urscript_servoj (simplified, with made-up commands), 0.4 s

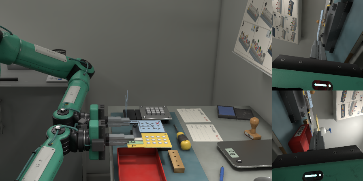R joints 28 31 -63 124 -45 -74 -16, 572 -95 74, 100 0 0, 0 0 100, 0. L joints 65 28 -104 121 -32 -98 9, 570 57 67, 100 0 0, 0 0 -100, 0. Torso joints 490. Base. Camera 485 -1105 559, 10 95 -31, 100 -9 3
right: servoj([0.4897, 0.5327, -1.1066, 2.1628, -0.7905, -1.2839, -0.2803])
right: rq_move(255)
left: servoj([1.1280, 0.4847, -1.8161, 2.1034, -0.5533, -1.7136, 0.1627])
left: rq_move(254)
set_torso([0.490])
set_base([0.000, 0.000, 0.0000])

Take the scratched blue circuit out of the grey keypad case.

right: servoj([0.4895, 0.5328, -1.1068, 2.1625, -0.7919, -1.2834, -0.2796])
left: servoj([1.2362, 0.5287, -1.5996, 2.2306, -0.0625, -1.7032, 0.0064])
left: rq_move(248)
